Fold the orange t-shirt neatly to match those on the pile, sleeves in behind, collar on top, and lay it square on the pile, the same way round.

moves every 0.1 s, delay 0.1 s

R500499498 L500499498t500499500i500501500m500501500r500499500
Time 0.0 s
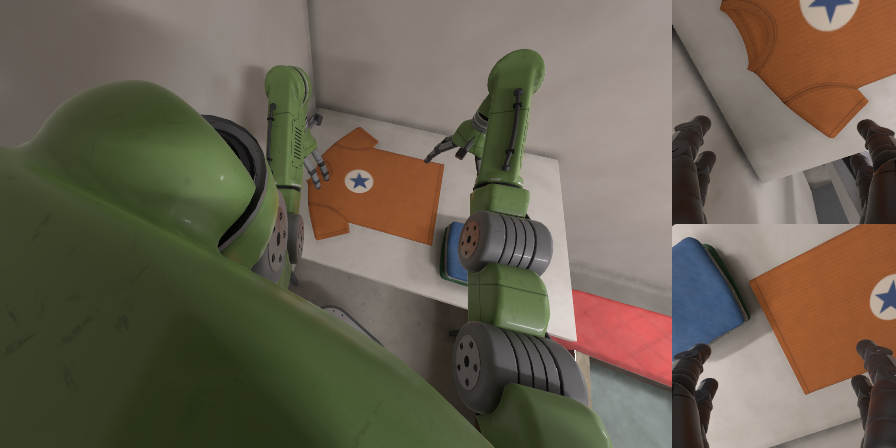C564 R579633357500600500424500565126t518426647i518574647m482574647r482426647e562588283 L474646368500600500576500435126t518574647i518426647m482426647r482574647e471609295 E541564

R500500497500502500500 L501500497500502500500t500498501i500504501m500504501r500496501
R499501494500506500500 L502501495500506500500t500493502i500511503m500511503r500489503
R499502492500509500500 L504502492500509500500t500498500i500501500m500501500r500499500
R499502491500511500500 L505503490500511500500t500492502i500511503m500511503r500489503e501507493
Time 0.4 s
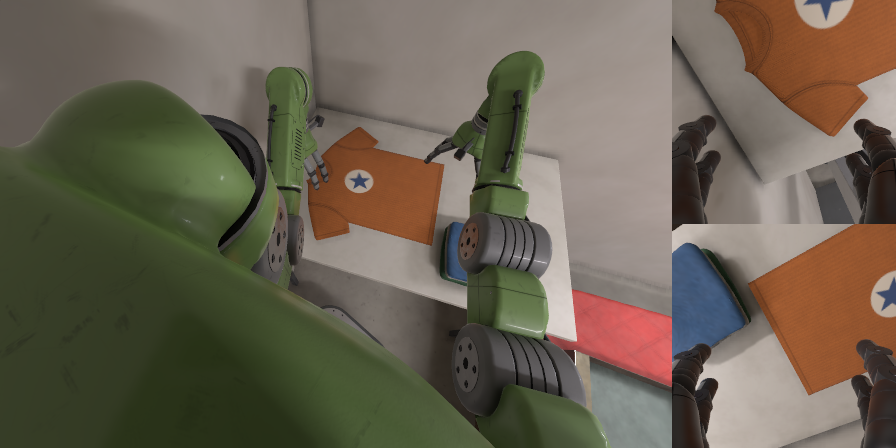C564 R579634355500600500429500571126t518426647i518574647m482574647r482426647e561590282 L475646366500600500571500430120t518569648i518433648m482433648r482567648e471609293 E541564

R499502490500513500500 L505504489500513500500t500501498i500498498m500498498r500502498e501508493
R499504489500514500500 L505505489500514500500t500500499i500501500m500501500r500499500e501506492
R498504489500515500500 L506504489500515500500t500494501i500510501m500510501r500490501e500504491
R498505488500516500500 L506505487500516500500t500498500i500499499m500499499r500501499e500505491
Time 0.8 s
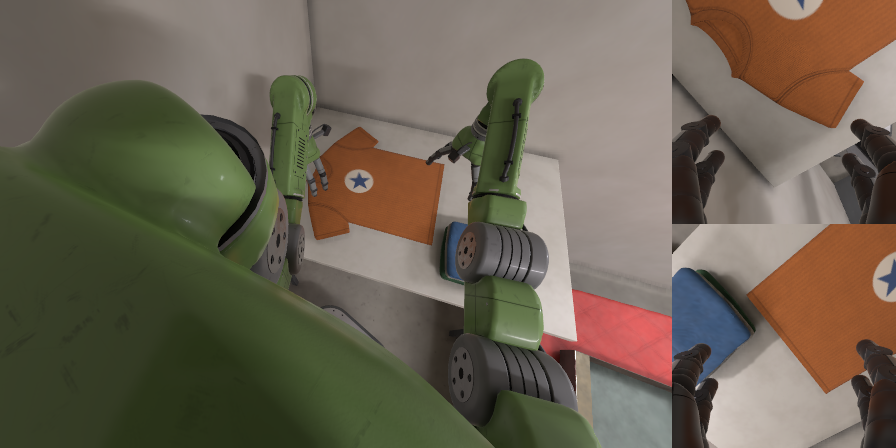C564 R578635352500600500445500583126t518426647i518574647m482574647r482426647e561592279 L477648363500600500556500417116t518567647i518435648m482435648r482564648e471612290 E541564

R498504488500517500500 L506505487500517500500t500496499i500500498m500500498r500500498e500505490
R498504487500517500500 L506506486500517500500t500499499i500499499m500499499r500501499e500506490
R499503490500513500500 L505504489500513500500t500490501i500513502m500513502r500487502e500507494
Lt500500499i500500499m500500499r500500499e500506499
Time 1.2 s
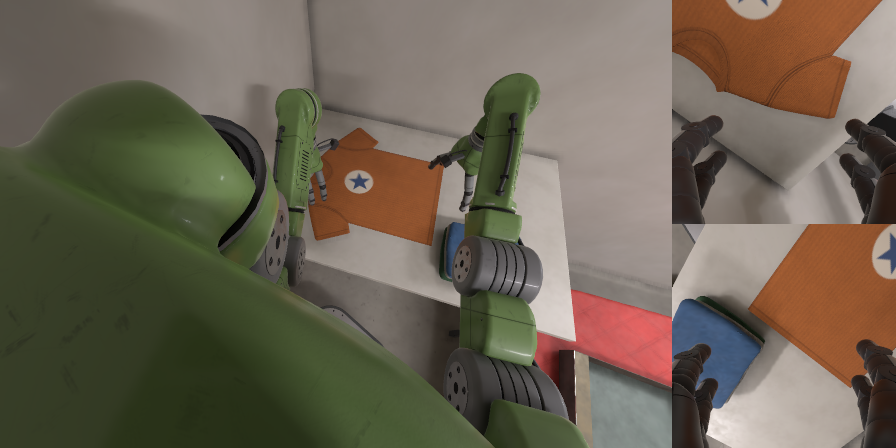C564 R578638348500600500465500594126t518426647i518574647m482574647r482426647e560595275 L480651358499600500535500406106t518561647i518439648m482439648r482561648e471615286 E541564

R500500497500502500500 L501500498500502499500t500496500i500505500m500505500r500495500
R499500495500506500500 L503502495500506500500t500503499i500495498m500495498r500505498
R498503491500512500500 L505504490500513500500t500497500i500503500m500503500r500497500
R499503491500511501500 L504503490500511500500t500502500i500497499m500497499r500503499
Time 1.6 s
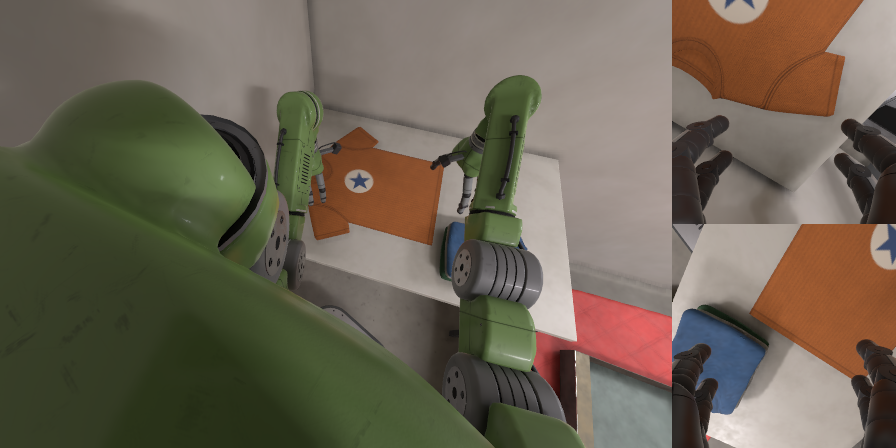C564 R577637346501600500472500596126t518426647i518574647m482574647r482426647e560595274 L480652356500600500528500404103t518560647i518441647m482441647r482559647e471615285 E541564

Le500503499
R500499496500503500500 L501500497500503500500t500500499i500499499m500499499r500501499
R499502494500508500500 L504502494500508500500t500498500
R498504490500514500500 L505504490500513500500t500496500i500503500m500503500r500497500
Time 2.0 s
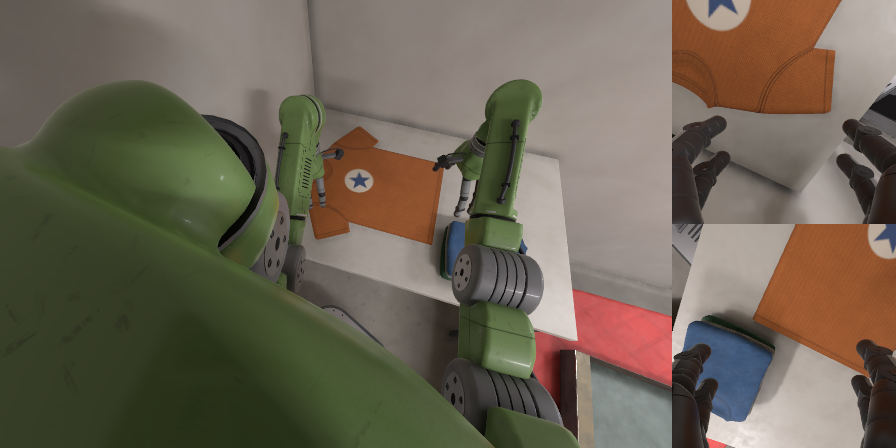C564 R577638345500600500481500598126t518426647i518574647m482574647r482426647e559595272 L481652355500600500519500402104t518560647i518440647m482440647r482560647e471616283 E541564

R500499498500500500500 L500499498500500500500t500496501i500505501m500505501r500495501
Lt500491500i500512501m500512501r500488501
Lt500487500i500519501m500519501r500481501
Lt500487500i500518500m500518500r500482500
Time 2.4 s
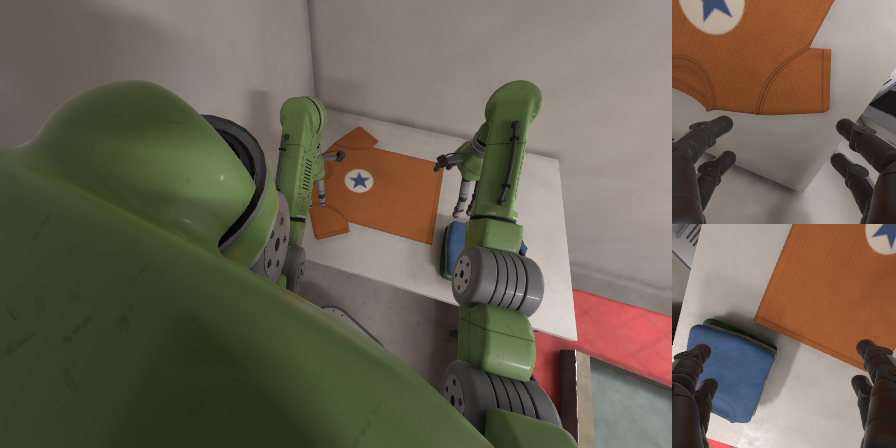C564 R577638344500600500484500599126t518426647i518574647m482574647r482426647e559595272 L482652354500600500516500401083t518550647i518452648m482452648r482548648e471616282 E541564

Li500513499m500513499r500487499
Lt500509500i500491499m500491499r500509499
Lt500512499i500483499m500483499r500517499
Lt500512499i500482499m500482499r500518499
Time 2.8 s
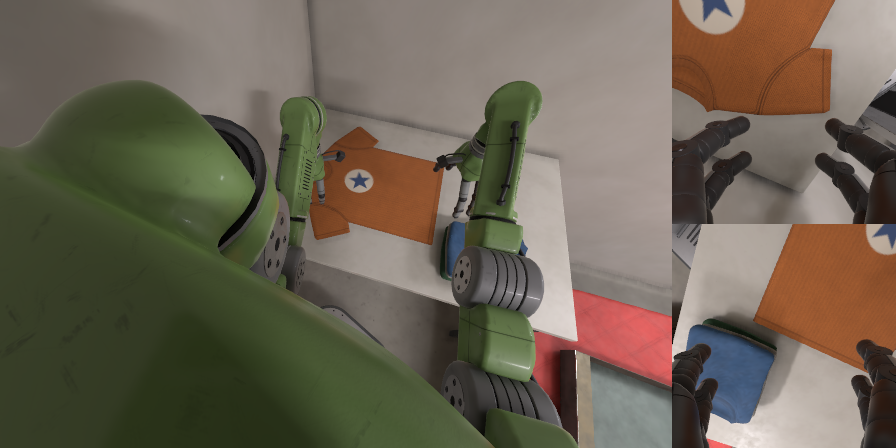C564 R577638344500600500484500599126t518426647i518574647m482574647r482426647e559595272 L482652354500600500516500401082t518551647i518453647m482453647r482547647e471616282 E541564

hold
hold
Li500498500m500498500r500502500
hold
Rt500502500i500499500m500499500r500501500 Lt500495500i500503500m500503500r500497500
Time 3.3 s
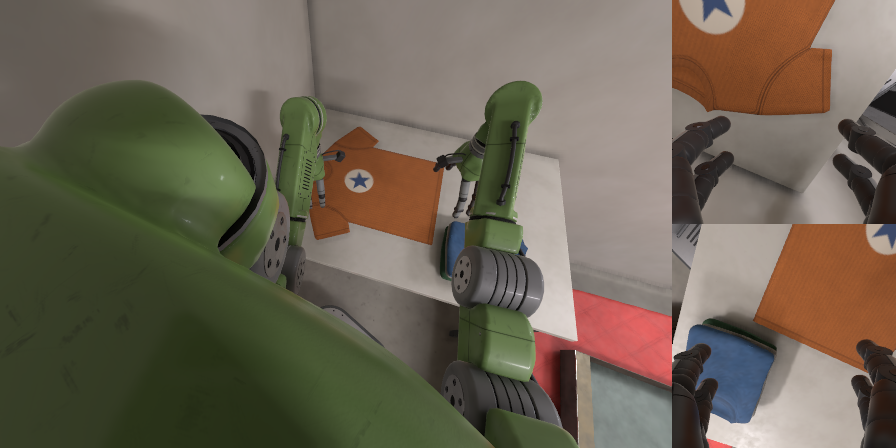C564 R577638344500600500484500599126t518426647i518574647m482574647r482426647e559595271 L482652354500600500516500401098t518556646i518443646m482443646r482557646e471616282 E541564

R499504497500502500500t500503501i500495502m500495502r500505502 L501502498500502500500t500493500i500506500m500506500r500494500
R499509496500504500500t500501500i500499500m500499500r500501500 L502506497500504500500t500495500
R498514495500506500500t500504500i500496500m500496500r500504500 L503510496500506500500i500506500m500506500r500494500
R498516495501507500500 L503512496501507500500t500498500i500506500m500506500r500494500
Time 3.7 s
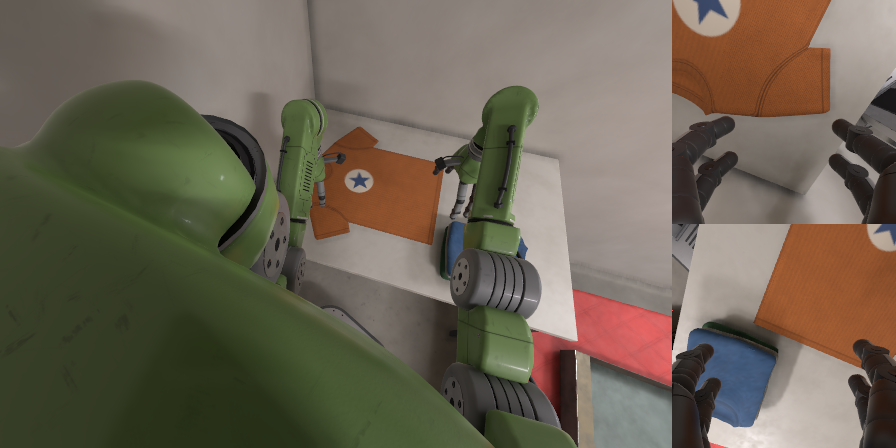C564 R577641343500600500489500599126t518429647i518571647m482571647r482429647e559597270 L483655354500600500511500401086t518551646i518449646m482449646r482551646e471617282 E541564

R498519494501508500500t500504499i500497499m500497499r500503499 L504513495501508500500t500494500i500506500m500506500r500494500e499506495
R498521493500508500500t500503499i500497499m500497499r500503499 L504514495500508500500t500497500i500506500m500506500r500494500e499503493
R497522493500509500500t500503500i500496500m500496500r500504500 L504516494500509500500t500498500
R497523493500510500500t500503500i500495500m500495500r500504500 L504516495500510500500t500499500i500504500m500504500r500496500
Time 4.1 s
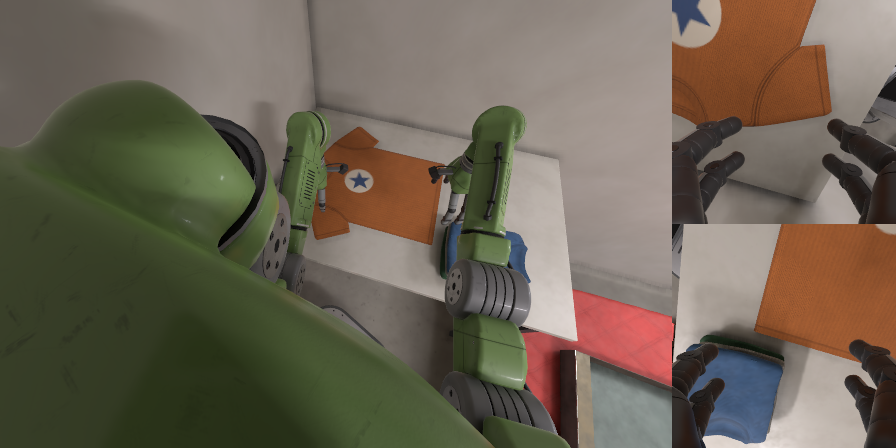C564 R576650341500600500501500600116t518434646i518566647m482566647r482434647e558603268 L484661352500600500499500400075t518547646i518456646m482456646r482544646e470620279 E541564

R498523493500510500500t500503500i500495500m500495500r500505500 L505516495500510500500t500497500i500503500m500503500r500497500
R498524493500509500500t500505500i500496500m500496500 L505516495500510500500t500496500i500504500m500504500r500496500
R498523493500509500500t500503500i500496500m500496500r500504500 L504516494501509500500t500495500
R497522493501509500500t500504500i500496500m500496500r500504500 L504515494501509499500t500495500i500504500m500504500r500496500
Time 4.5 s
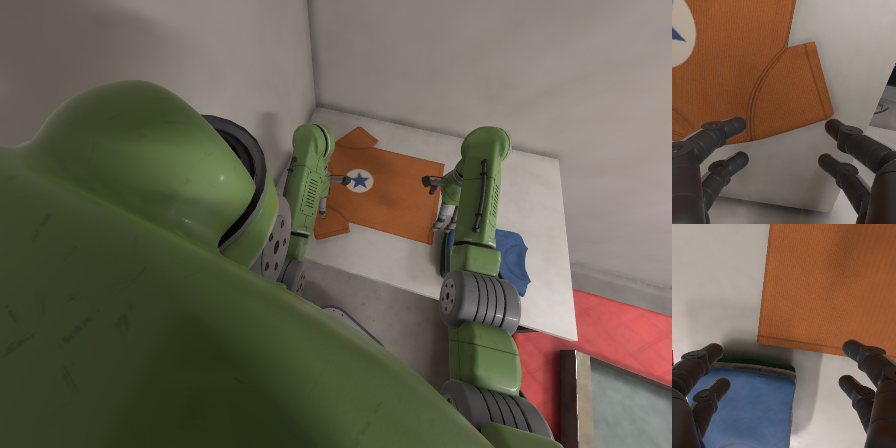C564 R575660339500600500515500599105t518439647i518560647m482560647r482439647e557608265 L486668350500600500485500401067t518543646i518459646m482459646r482541646e470623277 E541564

R497520494501509500500t500507500i500496500m500496500r500504500 L504515495500509499500t500495500
R497519494500508500500t500504500i500495500m500495500r500505500 L504513496500508500500i500506500m500506500r500494500
R498516495500507500500t500508500i500495500m500495500r500505500 L503511496500507500500t500499500i500501500m500501500r500499500
R499514495500506500500t500501500i500495500m500495500r500505500 L502509496501506500500t500497500i500504500m500504500r500496500
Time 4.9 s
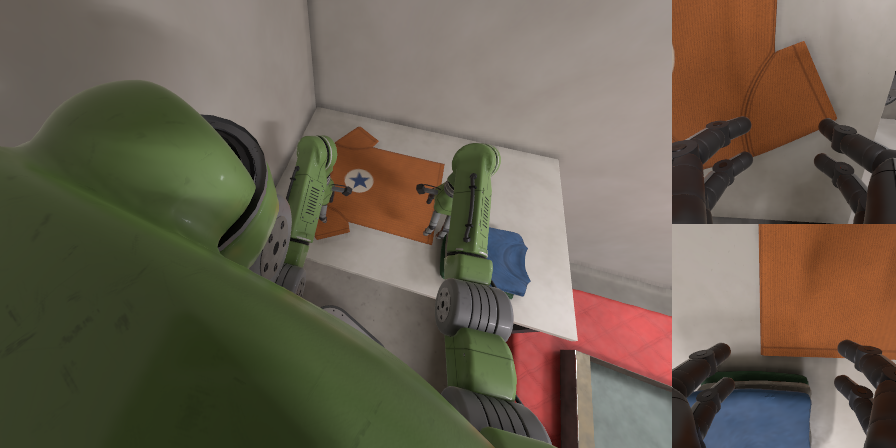C564 R574668337500600500526500596094t518445647i518555647m482555647r482445647e556612262 L488674349500600500473500404058t518538646i518464646m482464646r482536646e470626275 E541564

R499508496t500501500i500496500m500496500r500505500 L502506497t500489499i500515498m500515498r500485498
R500503498t500501500i500497500m500497500 L501502498500501500500t500499500i500501500m500501500r500499500
R500500499501500500500r500502500 L500499499t500501501
Rt500501500i500496500m500496500r500504500
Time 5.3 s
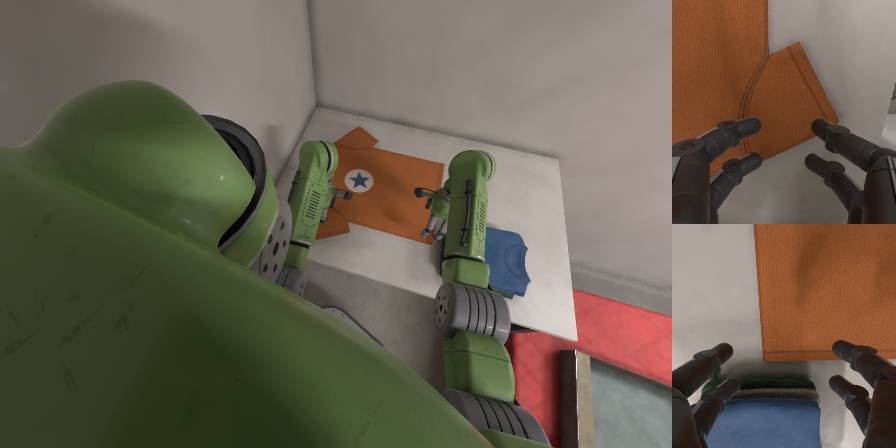C564 R573671337500600500529500596088t518447647i518551647m482551647r482449647e556613262 L488676349500600500470500405047t518533646i518470646m482470646r482530646e469626275 E541564

Rt500506500i500488500m500488500r500512500 Lt500501500
Rt500500501i500499500m500499500r500501500
Rt500501500i500503500m500503500r500497500
R500499498
